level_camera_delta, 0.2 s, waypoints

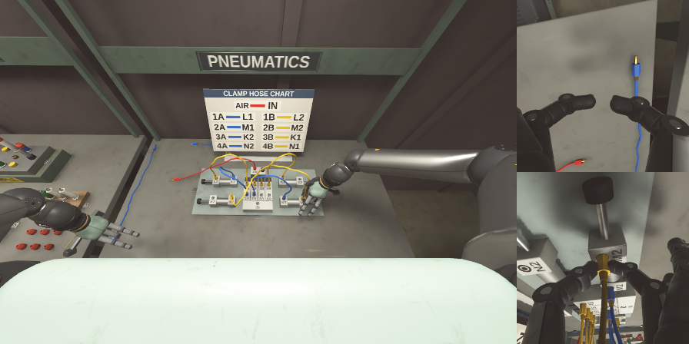R 217 744 339, -34 94 1, -9 -2 -100, 7, tips 0 -13 143, 23 80 144, 0 12 145, -23 84 143. L -578 710 161, -1 100 -1, -97 -1 25, 15, tips 0 17 129, 23 -102 129, 0 -16 131, -23 -102 130. Base. Head 0 57. Camera 819, 0 84 54, 100 0 0

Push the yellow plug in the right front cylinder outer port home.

R501507499500500499493t500527484i500498501m500458470r500505497 L500500501500500500499t500500500i500501500m500500500r500501501 B500500500
